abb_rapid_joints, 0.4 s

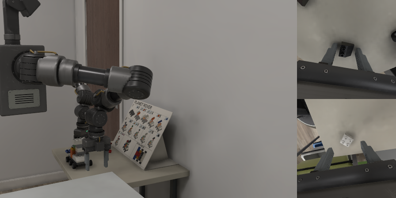R joints 85 42 -124 140 -67 -30 -84, 299 -283 71, 0 0 -100, 100 -6 0, 71. L joints 81 12 -119 106 -62 -17 -53, 404 107 13, 0 0 -100, -82 -57 0, 48. Torso joints 799. Base. Camera -253 -1456 571, 56 81 -16, 82 -57 1
T_ROB_R: MoveAbsJ [85.0,41.8,-123.7,139.7,-67.0,-29.9,-83.6], vmax, fine, tool0;
T_ROB_R: g_MoveTo 70.8;
T_ROB_L: MoveAbsJ [80.6,12.1,-119.1,106.3,-62.1,-17.2,-53.2], vmax, fine, tool0;
T_ROB_L: g_MoveTo 47.8;
Set_torso [799.2];
Set_base [0.0,0.0,0.0];

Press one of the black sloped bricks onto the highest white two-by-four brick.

T_ROB_R: MoveAbsJ [85.0,41.8,-123.7,139.7,-67.0,-29.8,-83.6], vmax, fine, tool0;
T_ROB_L: MoveAbsJ [80.6,12.2,-119.1,106.3,-62.0,-17.3,-53.2], vmax, fine, tool0;
T_ROB_L: g_MoveTo 19.8;
Set_base [0.1,0.0,0.0];
